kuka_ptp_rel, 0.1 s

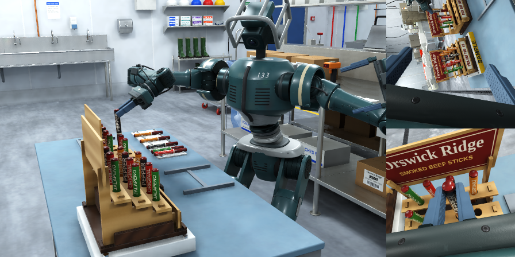R joints 95 53 -86 120 -142 99 89, 539 -284 248, 74 -42 -53, -50 -87 0, 17. L joints 21 72 31 82 -44 109 -152, 346 446 366, 28 -90 -34, 14 39 -91, 110. Torso joints 360. Base. Camera 1508 763 567, -77 -58 -26, -59 80 -2

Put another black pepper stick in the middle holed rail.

R: PTP_REL {A1 -0.06, A2 -0.23, A3 -0.12, A4 -0.07, A5 -0.36, A6 0.07, A7 0.22}
R: GRIP(13.1)
L: PTP_REL {A1 0.00, A2 -0.01, A3 -0.01, A4 -0.09, A5 -0.01, A6 0.05, A7 -0.06}
